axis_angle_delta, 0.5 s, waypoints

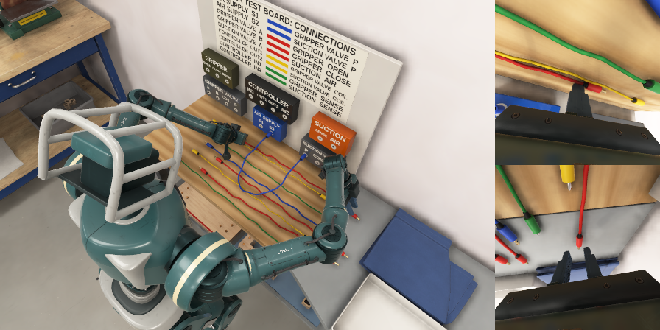R 595 -353 53, 7 -50 -87, 99 13 0, 25. L 612 187 22, 67 16 -73, -23 97 0, 0. Base. Camera -78 -468 1105, 44 40 -81, 66 -75 -1

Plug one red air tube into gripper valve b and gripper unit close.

right position: 0.0 0.0 0.0
left position: -0.3 0.4 2.0; rotation: -0.15 0.17 0.97 14.9; gripper: 1.0
base: 0.0 0.0 0.0
